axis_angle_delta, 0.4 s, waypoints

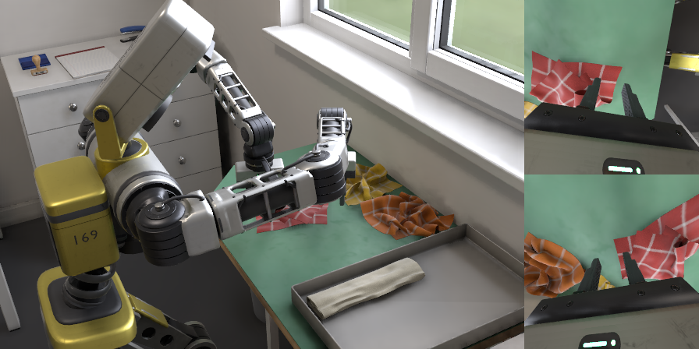R 515 3 61, 0 0 -100, -83 55 0, 40. L 355 59 57, 0 1 -100, -94 35 0, 39. Base. Camera -151 -1078 875, 35 79 -50, 90 -44 -5

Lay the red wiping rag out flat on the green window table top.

right position: 0.0 0.0 0.0
left position: 0.8 -0.4 -4.3; rotation: -0.02 -0.04 1.00 5.3
base: 0.0 0.0 0.0
